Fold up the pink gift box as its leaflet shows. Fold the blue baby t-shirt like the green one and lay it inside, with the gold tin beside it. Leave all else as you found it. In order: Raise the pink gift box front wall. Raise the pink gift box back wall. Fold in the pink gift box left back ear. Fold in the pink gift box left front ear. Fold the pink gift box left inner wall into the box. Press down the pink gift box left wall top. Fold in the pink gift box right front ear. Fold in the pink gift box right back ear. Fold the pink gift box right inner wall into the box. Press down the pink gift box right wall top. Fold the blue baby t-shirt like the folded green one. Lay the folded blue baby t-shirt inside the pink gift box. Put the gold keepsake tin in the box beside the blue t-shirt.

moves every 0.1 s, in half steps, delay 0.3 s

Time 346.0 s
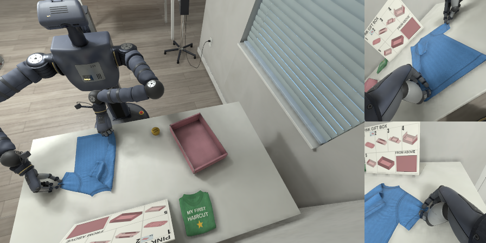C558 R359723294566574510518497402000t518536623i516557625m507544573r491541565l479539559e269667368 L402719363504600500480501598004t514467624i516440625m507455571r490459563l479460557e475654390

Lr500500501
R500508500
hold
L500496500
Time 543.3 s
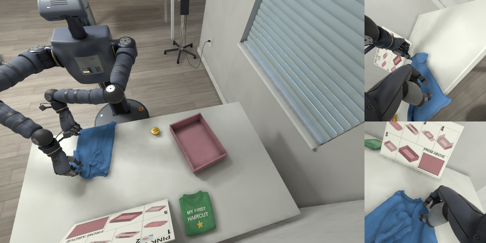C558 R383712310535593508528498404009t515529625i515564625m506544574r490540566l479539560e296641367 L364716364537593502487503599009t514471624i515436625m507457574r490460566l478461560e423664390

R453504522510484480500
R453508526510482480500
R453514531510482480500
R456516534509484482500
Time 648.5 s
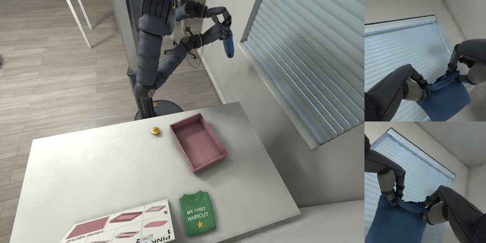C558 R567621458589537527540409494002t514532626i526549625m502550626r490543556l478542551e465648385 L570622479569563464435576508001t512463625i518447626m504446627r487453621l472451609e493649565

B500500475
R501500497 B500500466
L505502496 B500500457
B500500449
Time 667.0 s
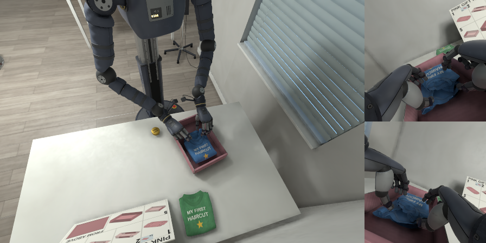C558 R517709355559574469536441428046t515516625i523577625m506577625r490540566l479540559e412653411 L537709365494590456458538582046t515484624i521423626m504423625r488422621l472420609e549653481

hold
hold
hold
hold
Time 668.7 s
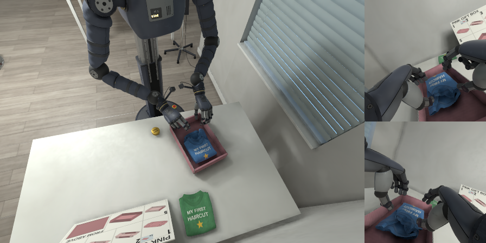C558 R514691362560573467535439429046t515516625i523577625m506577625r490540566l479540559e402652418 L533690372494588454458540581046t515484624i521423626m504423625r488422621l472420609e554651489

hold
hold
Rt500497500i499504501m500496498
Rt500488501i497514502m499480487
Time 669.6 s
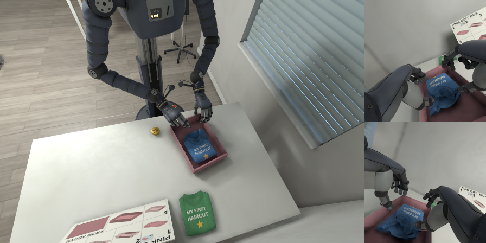C558 R513689363560573467536439430053t515505626i521590627m505558612r490540566l479540559e401651418 L533689372494588453458540581046t515484624i521423626m504423625r488422621l472420609e555651490

Rm500500497
Rt500504501i500496501 L503500501
R502500499t500512501i500488501 L520494510
R504500498t500516501i500488501 L541486521
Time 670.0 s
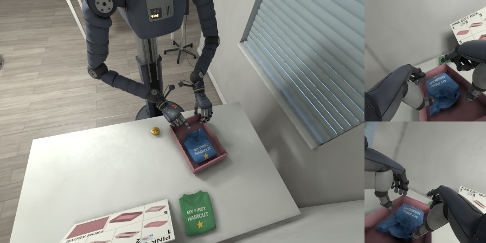C558 R513689363560573467536439430071t515488623i515604624m506543576r490540566l479540559e401651418 L533689372494588453458540581046t515484624i521423626m504423625r488422621l472420609e555651490

R505500497t500513500i500491499 L549482526
R505502497t500512500i500491499 L550482527
R506502495t500513500i500489500 L548484526
R507502492t500514500i500487500 L545482525
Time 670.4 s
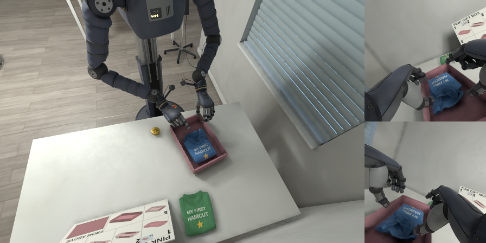C558 R513689362560573467536439430055t515499624i515593626m506544574r490540566l479540559e401652418 L537687374495588453458540581046t515484624i521423626m504423625r488422621l472420609e559649492

R507502492t500512500i500488500 L543482526e530476532
R510502493t500509500i500488500 L544482528
R512502492499504503500t500508500i500495500 L543480531497500499500
R516504492499506507500t500501500i500495500 L544478533494498496500
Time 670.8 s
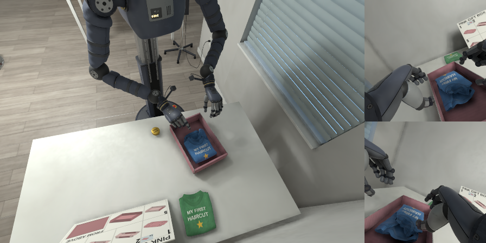C558 R515690361560573467536439430033t515514624i515580625m506544574r490540566l479540559e402652417 L547684380494588453458540581046t515484624i521423626m504423625r488422621l472420609e568644498

R522506490498506510500t500503500i500496500 L545476534494496496500
R525510486498506510500t500501500i500497500 L546474538495496498500
R526512486497506508500t501509498i501491498m500500498r500500498l500500499 L546474538495496498500e515470546
R530512484497506508500t500503499i500497499m501500500r501500500l500499500 L545474539494496496500e510472546
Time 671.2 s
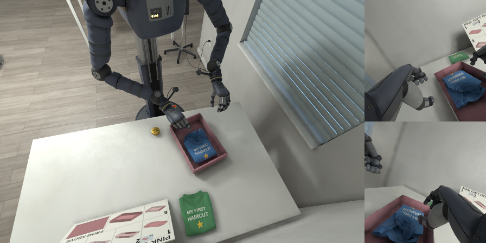C558 R517690359558574465535439429018t515524624i515571625m506544574r490540566l479540559e406653417 L557679386496587452458542580046t515484624i521423626m504423625r488422621l472420609e573638506

R530514484500506509500t501508498i501491498m500500499r500500498l500500499 L542474538496496495500e510470544
R530514484500508509500t500500501i500501500m500500501r500500501l500500501 L538476535496496495500e510470540
R527516487498508510500t500505499i500495499m500500498r499500499l500500499 L534478530494496496500e505474535
R525516488498506510500t499495501i499506501m500500501r500500501l500500501 L528482527495496498500e499482531
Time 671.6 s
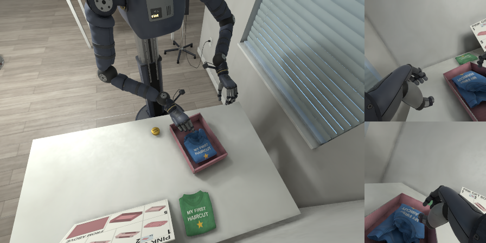C558 R523693356551577462536440429009t515529623i516564624m506544573r490540565l479539558e414654415 L567674394499585448457547577046t515484624i521423626m504423625r488422621l472420609e577632515

R520516491497506508500 L520488519495496498500e493492523
R515518493497506508500 L512492512494496496500e490498516
R512518497 Le491502509
R508516498 L501500502
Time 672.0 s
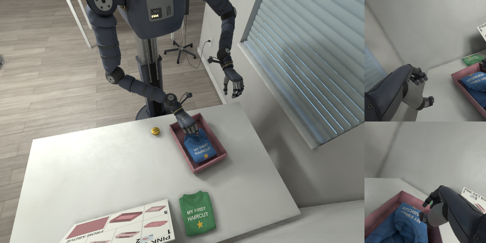C558 R529696353544580458537442427006t515532623i516561624m507544572r490540565l478539558e423655414 L575669401502583445456550574046t515484624i521423626m504423625r488422621l472420609e578626523

R504520500
R505520497
R505522497
R504522500
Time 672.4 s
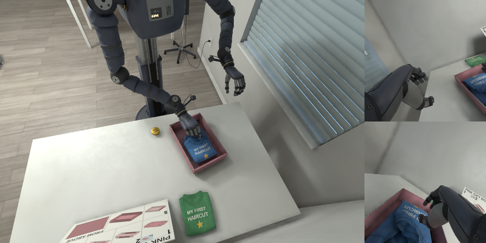C558 R531700352540581456537442427014t515526624i515567625m506544574r490540566l478539559e428655414 L576668402505582442455553572046t515484624i521423626m504423625r488422621l472420609e577626525

R503522501
R500520500
R500514500
R500506500
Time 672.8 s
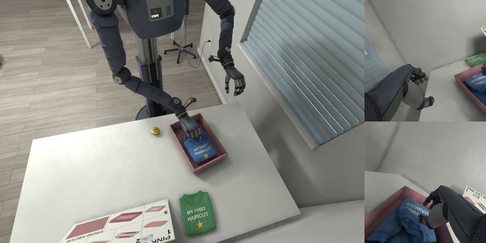C558 R532705352540581456537442427014t515526624i515567625m506544574r490540566l478539559e431655414 L577668402505582443455553572046t515484624i521423626m504423625r488422621l472420609e577626525

hold
hold
R501502497504500503500
R502506495510500507500
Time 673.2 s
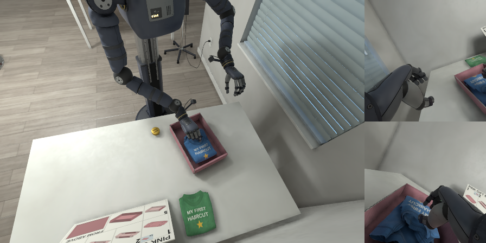C558 R533708351540581456537442427014t515526624i515567625m506544574r490540566l478539559e433655413 L577668402505582443455553572046t515484624i521423626m504423625r488422621l472420609e577626525

R504510494518500509500
R506512493523500511500
R506514493526500512500
R505518491524500513500
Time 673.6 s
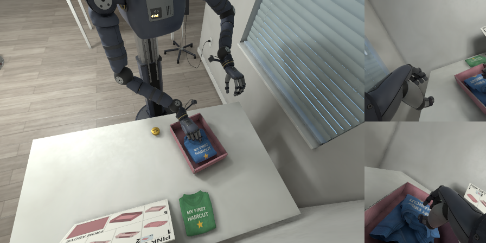C558 R533709351538583459538446425014t515526624i515567625m506544574r490540566l478539559e433655413 L577668402505582443455553572046t515484624i521423626m504423625r488422621l472420609e577626525

R502520495520500510500
R503520496517500508500
R501522497
R500522500
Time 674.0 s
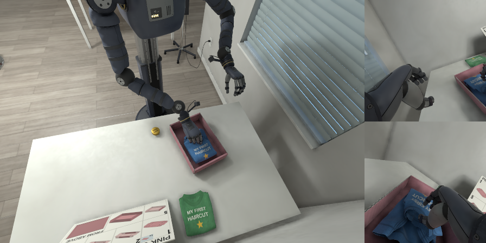C558 R534712350531592474542463417014t515526624i515567625m506544574r490540566l478539559e436654410 L577668402505582443455553572046t515484624i521423626m504423625r488422621l472420609e577626525

R498518501
R500510500500500500500t501504500i500498500
R500506500t501509499i501493499m500500497r500500498l501500498
Rt501514497i501488497r500500497
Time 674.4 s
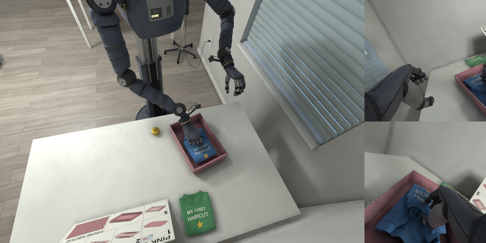C558 R534718350527594481543470415014t515526624i515567625m506544574r490540566l478539559e439653407 L577668402505582443455553572046t515484624i521423626m504423625r488422621l472420609e577626525

Rt501509498i501491498m500500497l501500497
Rt500503499i500497499m500500497r500500497
Rt500498501i500503501m500500497r500500497l500500498
Rt499496501m500500497l500500498
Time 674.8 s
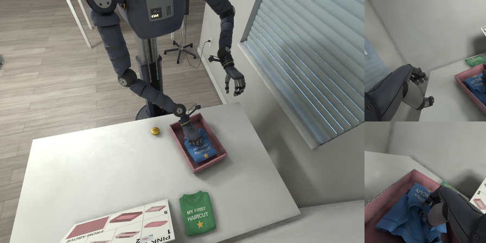C558 R534719350527594481543471415000t516536622i516559623m506544571r490540564l479539558e439653407 L577668402505582443455553572046t515484624i521423626m504423625r488422621l472420609e577626525

Ri499504501r500501498l500501498
Rt500497501i499503501r500501499l500501500
Rt500498501m500500501r500501501
Rt500498501i500502501m500500502r500500502l500500502
Rm500500503r500500503l500499502
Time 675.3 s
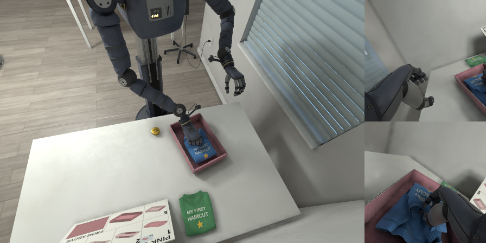C558 R534719350527594481543471415001t515536623i516560624m507544568r490540561l479539555e439653407 L577668402505582443455553572046t515484624i521423626m504423625r488422621l472420609e577626525

R501500497t500505499i500495499
R502500495t501511497i501489497m500500499r499501499l500500499
Rt501515495i502485495m500500497r499500497l501501498
Rt501512496
Rm500500497r500501497l501501498
Rt501509497i502491497m500500497r500501497l500501498
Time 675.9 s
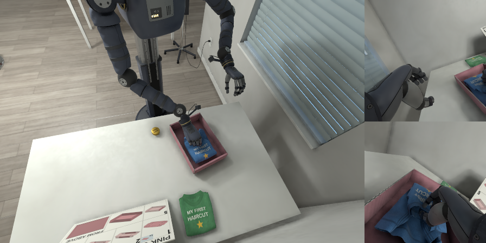C558 R534719350527594481543471415002t515535624i516560624m507544570r490541563l478539557e440653407 L577668402505582443455553572046t515484624i521423626m504423625r488422621l472420609e577626525

Rt501510497m500500497l500500498
Rm500500497r500501497l500500498
Ri501490496m500501498l500501498
Rt500511496i501489496
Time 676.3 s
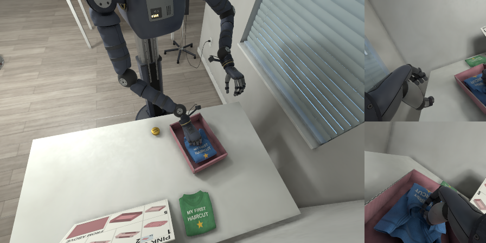C558 R534719349527594481543471415000t516540622i517555623m507544566r490542559l479541553e440652407 L577668402505582443455553572046t515484624i521423626m504423625r488422621l472420609e577626525

Rr500501499
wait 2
R500496500i502489496
R500492500
R499488503t501512496
R498484505i502488496
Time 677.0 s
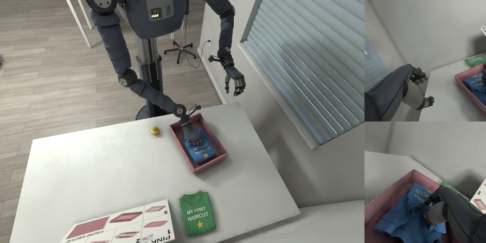C558 R534719349527594481543471415000t516541623i516555624m507545563r490543556l478542551e440652407 L577668402505582443455553572046t515484624i521423626m504423625r488422621l472420609e577626525

R497480508
R497480508t501513495
R496482511t501514495i502487495
R494484511
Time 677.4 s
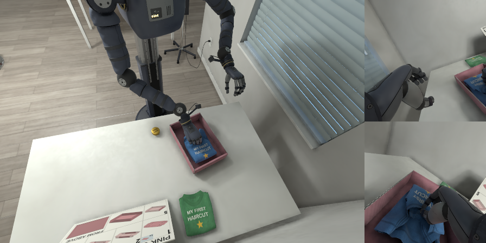C558 R534716350527594481543471415000t516541623i517555624m507545563r490543556l478542551e438653407 L577668402505582443455553572046t515484624i521423626m504423625r488422621l472420609e577626525

R494488511
R497492508
R497496504
hold
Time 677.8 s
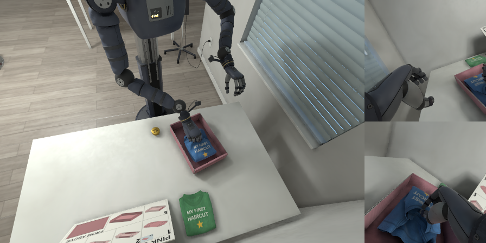C558 R533712352527594481543471415000t516540623i516554624m507545563r490543556l478542551e435653408 L577668402505582443455553572046t515484624i521423626m504423625r488422621l472420609e577626525

R500500500
hold
hold
R499498503
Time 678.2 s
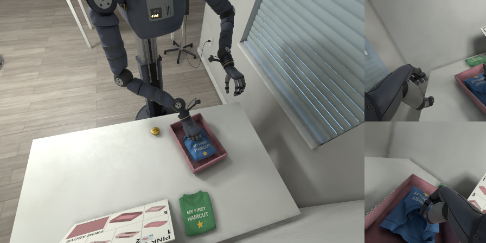C558 R533711353527594481543471415000t516540623i516554624m507545563r490543556l478542551e434653408 L577668402505582443455553572046t515484624i521423626m504423625r488422621l472420609e577626525

R497496504
R496494506
R496494511
R495494513
R493496514
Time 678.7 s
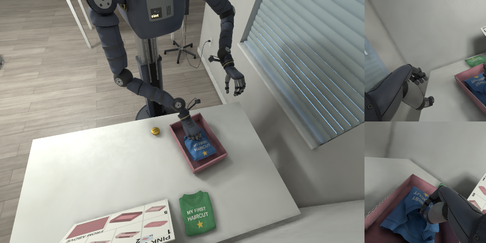C558 R532711353527594481543470415000t516540623i516554624m507545563r490543556l478542551e434654408 L577668402505582443455553572046t515484624i521423626m504423625r488422621l472420609e577626525

R494498511
R494502511
R495504513
R495506513
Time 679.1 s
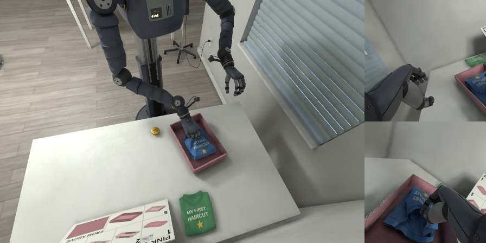C558 R531710356527594481543471415000t516540623i516554624m507545563r490543556l478542551e432654410 L577668402505582443455553572046t515484624i521423626m504423625r488422621l472420609e577626525

R496506511
R497504508
hold
hold
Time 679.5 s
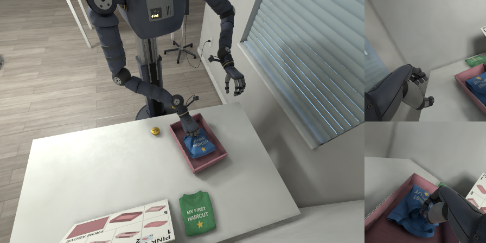C558 R530711359527594481543471415000t516540623i516554624m507545563r490543556l478542551e431655411 L577668402505582443455553572046t515484624i521423626m504423625r488422621l472420609e577626525

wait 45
R500498500
R500494500
R501490497
R501486497
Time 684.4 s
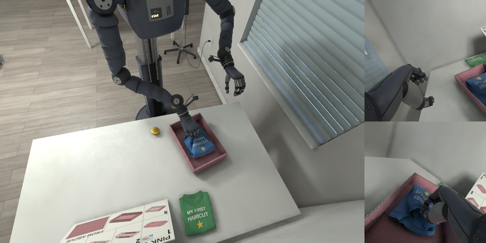C558 R530711360527594481543471415000t516540623i516554624m507545563r490543556l478542551e431655412 L577668402505582443455553572046t515484624i521423626m504423625r488422621l472420609e577626525

R501484497
R501484497
R501484497
R501484497
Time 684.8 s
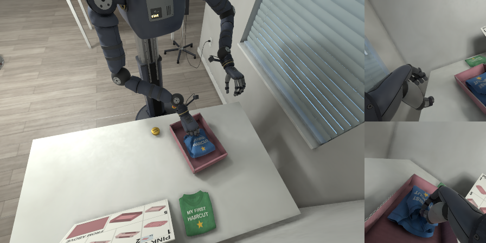C558 R530709359527594481543471415000t516540623i516554624m507545563r490543556l478542551e430655412 L577668402505582443455553572046t515484624i521423626m504423625r488422621l472420609e577626525

R501488497
R502492499
hold
hold
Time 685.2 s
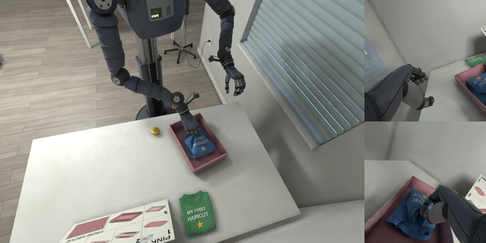C558 R531705359527594481543470415000t516540623i516554624m507545563r490543556l478542551e430654411 L577668402505582443455553572046t515484624i521423626m504423625r488422621l472420609e577626525

hold
R498502501
R498506501
R497512504
R498516505
R498518505
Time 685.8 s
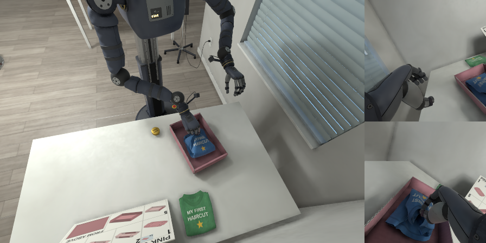C558 R531705359527594481543470415000t516540623i516554624m507545563r490543556l478542551e430654410 L577668402505582443455553572046t515484624i521423626m504423625r488422621l472420609e577626525

R497518504
R496518502
R496518502
R498518501
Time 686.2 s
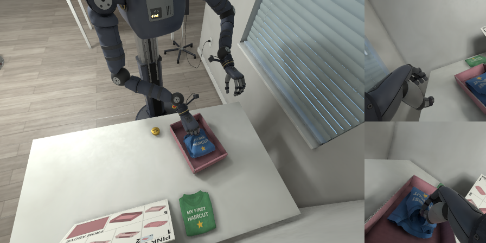C558 R530708359527594481543470415000t516540623i516554624m507545563r490543556l478542551e430655411 L577668402505582443455553572046t515484624i521423626m504423625r488422621l472420609e577626525

R498518501
R498516501
R498516501
R500514500
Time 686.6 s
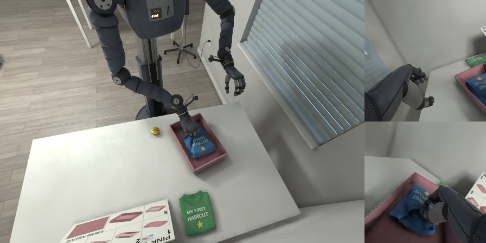C558 R530712360527594481543471415000t516540623i516554624m507545563r490543556l478542551e430655412 L577668402505582443455553572046t515484624i521423626m504423625r488422621l472420609e577626525

R500510500
hold
hold
hold
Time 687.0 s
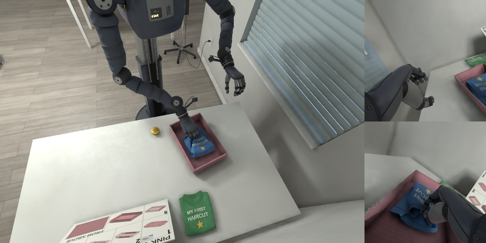C558 R530715360527594481543471415000t516540623i516554624m507545563r490543556l478542551e431655413 L577668402505582443455553572046t515484624i521423626m504423625r488422621l472420609e577626525

R498500501
R498498501t501509497i502492497m500500502r500499502l500499501
R498498501t500497500i500502500m500497504r500497504l501499502
Rt499488501i498510501m499499506r500499506l501498507
Rt499486501i498512501r500499508l500498505
Rm500500504l500499503
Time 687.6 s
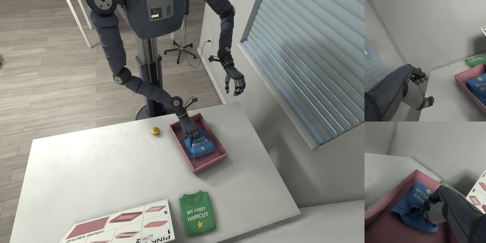C558 R529716360527594481543471415000t516540624i516554624m507545563r490543556l478542551e431655413 L577668402505582443455553572046t515484624i521423626m504423625r488422621l472420609e577626525

Rt500496500m500500502r500499503l500500502
Rm500500502r500500502
Rm500500502r500500501
Rm500500502l500500501
